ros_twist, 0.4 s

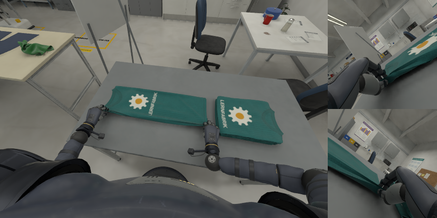R 445 -187 827, 67 -2 -74, 74 -2 67, 1, tips 16 43 122, 20 60 126, 4 58 126, -12 51 122, -27 53 109. L 459 437 827, 67 -2 -74, -74 2 -67, 1, tips 18 -43 123, 24 -58 126, 5 -59 127, -13 -52 122, -27 -52 109. Base. Head 8 57. Camera 119 10 1481, 53 8 -84, 15 -99 0

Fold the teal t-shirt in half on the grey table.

right_twist: {linear: {x: 0.010, y: -0.001, z: 0.014}, angular: {x: -0.01, y: 0.04, z: 0.00}}
right_gripper: {position: 0.000}
right_thumb: {thumb_x: 0.000, thumb_y: 0.000, thumb_z: 0.000}
right_index: {index_x: 0.000, index_y: 0.000, index_z: 0.000}
right_middle: {middle_x: 0.000, middle_y: 0.000, middle_z: 0.000}
right_ring: {ring_x: 0.000, ring_y: 0.000, ring_z: 0.000}
right_little: {little_x: 0.000, little_y: 0.000, little_z: 0.000}
left_twist: {linear: {x: 0.013, y: 0.000, z: 0.014}, angular: {x: 0.01, y: 0.05, z: 0.00}}
left_gripper: {position: 0.000}
left_thumb: {thumb_x: 0.000, thumb_y: 0.000, thumb_z: 0.000}
left_index: {index_x: 0.000, index_y: 0.000, index_z: 0.000}
left_middle: {middle_x: 0.000, middle_y: 0.000, middle_z: 0.000}
left_ring: {ring_x: 0.000, ring_y: 0.000, ring_z: 0.000}
left_little: {little_x: 0.000, little_y: 0.000, little_z: 0.000}
cmd_vel: {linear: {x: 0.000, y: 0.000}, angular: {z: 0.000}}
head: {pan: 0.00, tilt: 0.00}
